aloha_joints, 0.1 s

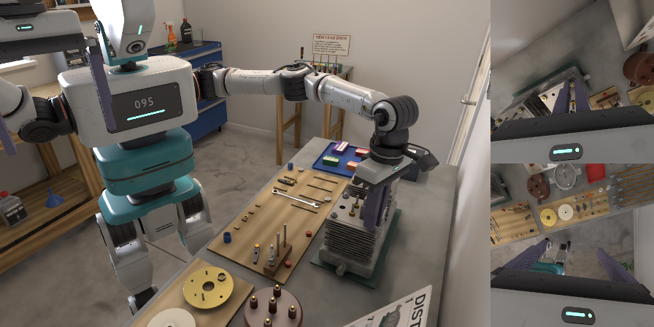R joints 151 28 -121 75 -41 107 -140, 420 -200 461, 0 0 -100, 0 -100 0, 128. L joints 98 25 -102 35 -79 92 -167, 635 323 165, 0 -1 -100, 6 -100 1, 12. Torso joints 389. Base. Camera 953 -205 652, -73 46 -50, 55 83 -5
[1.718, 0.440, -1.775, 0.619, -1.373, 1.598, -2.912, 0.09, 2.643, 0.485, -2.120, 1.312, -0.708, 1.868, -2.448, 1.00, 0.389, 0.000, 0.000, 0.000]

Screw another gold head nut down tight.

[1.717, 0.439, -1.775, 0.614, -1.373, 1.598, -2.908, 0.17, 2.642, 0.483, -2.120, 1.311, -0.708, 1.868, -2.447, 1.00, 0.389, 0.000, 0.000, 0.000]
